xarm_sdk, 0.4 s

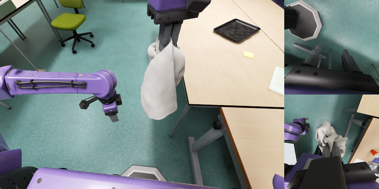R 415 -26 492, 0 0 -100, 42 -91 0, 9. L 376 161 167, 0 0 -100, 94 33 0, 61. Base. Head 6 54. Camera 123 7 684, 58 6 -81, 10 -100 0
right.set_servo_cartesian([414.8, -26.1, 491.8, -179.8, -0.1, 24.8])
right.set_gripper_position(77)
left.set_servo_cartesian([375.6, 161.4, 166.6, 180.0, 0.1, 109.5])
left.set_gripper_position(550)
base.move(0.0, 0.0, 0.0)
head.move(5.7, 54.4)

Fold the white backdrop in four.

right.set_servo_cartesian([414.6, -26.0, 492.1, -179.8, -0.1, 24.7])
right.set_gripper_position(43)
base.move(28.8, 0.0, 0.0)
